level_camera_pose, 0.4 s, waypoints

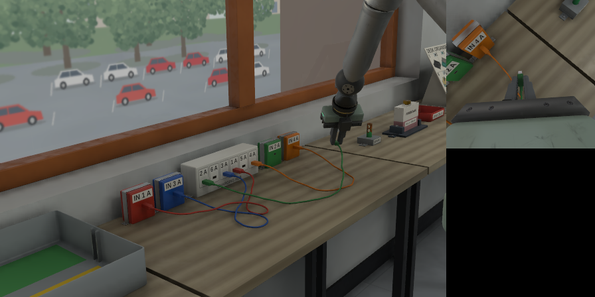R 324 421 1550, -4 87 50, 100 -1 9, 12. Base. Camera 1255, -1 27 96, 100 4 0
R581605638496587550600499509012 B500500500

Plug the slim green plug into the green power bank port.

R560606635475587543586500552000
